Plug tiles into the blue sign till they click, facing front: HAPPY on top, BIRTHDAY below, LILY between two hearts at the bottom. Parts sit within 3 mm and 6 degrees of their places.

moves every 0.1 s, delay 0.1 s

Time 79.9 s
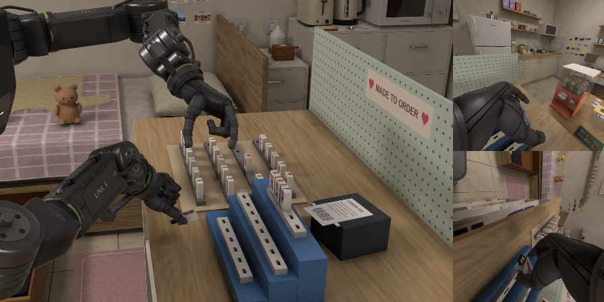C522 R479637490575566504475523594016t513519604i512557605m505538553r492535547l482535543e430597397 L494589466494570429401502510038t512496605i513426606m505464562r491466555l482467550e456559573

R501484470491497481500t500509498r499501499
R502484470492497481500
R502484470492496480500
R502484470491496480500
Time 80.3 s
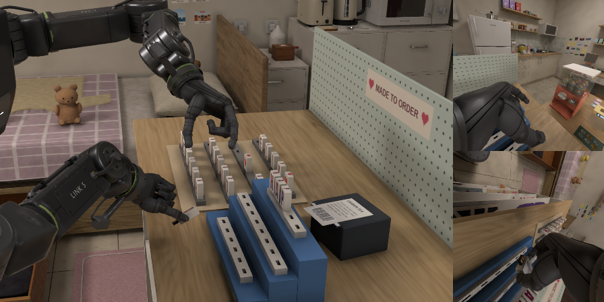C522 R481631479588548502478538590016t513519604i512557605m505538553r491536547l482535543e425595389 L494589466494570429401502510038t512496605i513426606m505464562r491466555l482467550e456559573

R502484470491496480500
R502484470491497480500
R502484470492496480500
R503484470492496480500
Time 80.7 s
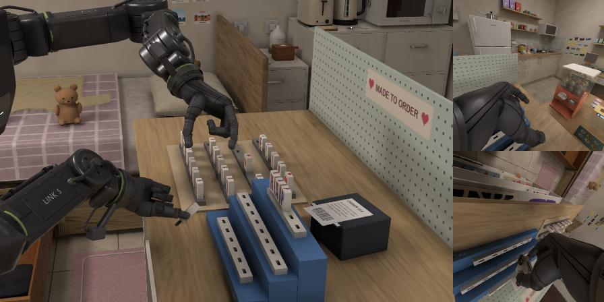C522 R482625469597526503484551585016t512519604i512557605m505538553r491536547l482535543e417592381 L494589466494570429401502510038t512496605i513426606m505464562r491466555l482467550e456559573

R503484470492496481500
R503484470491497481500
R503484470491497480500
R503484470491497480500
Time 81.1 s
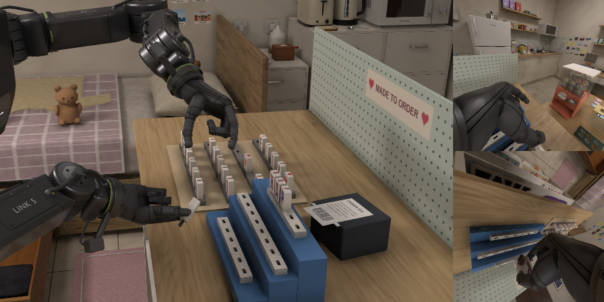C522 R484618458600504506493561579016t512519604i512557605m505538553r491536547l482535543e408589374 L494589466494570429401502510038t512496605i513426606m505464562r491466555l482467550e456559573

R502485472492497482500
R502487476493497484500
R502490481494497487500 L499499501
R501492486496498490500
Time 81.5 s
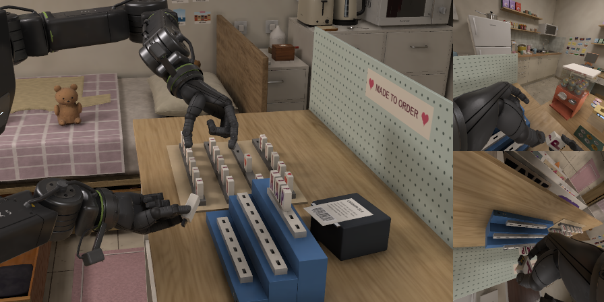C522 R485613449598483511504569572016t512519604i512557605m505538553r491536547l482535543e399587370 L494589466494570429401502510038t512496605i513426606m505464562r491466555l482467550e456559573

R500495492
hold
hold
hold
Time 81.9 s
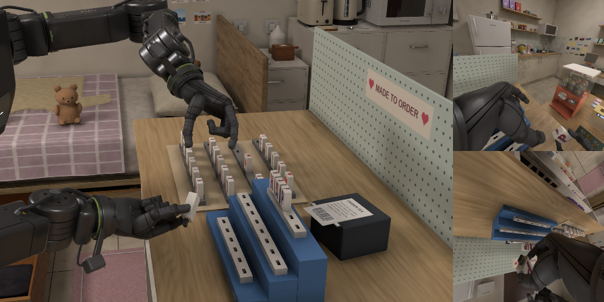C522 R485611445596475513509571570016t512519604i512557605m505538553r491536547l482535543e395587369 L494589466494570429401502510038t512496605i513426606m505464562r491466555l482467550e456559573

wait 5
Li500499500m500500501
Lt500504500i502495500m499499510
Lt500509500i504490500m499491527
Lt500513499i505488499m499467540
Lt500512499i506490499m501450533
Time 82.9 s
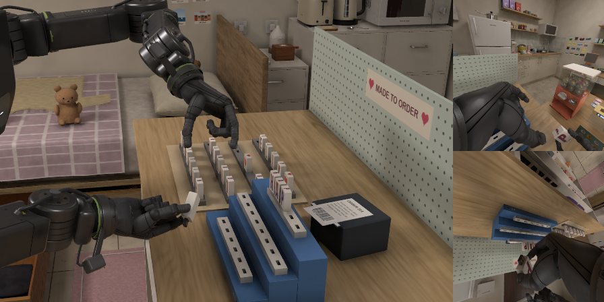C522 R485611445596475513509571570016t512519604i512557605m505538553r491536547l482535543e395587369 L494589466494570429401502510044t512499605i514421606m504463573r491466555l482467550e456559573

Lm501459517
Lm501473502
hold
hold
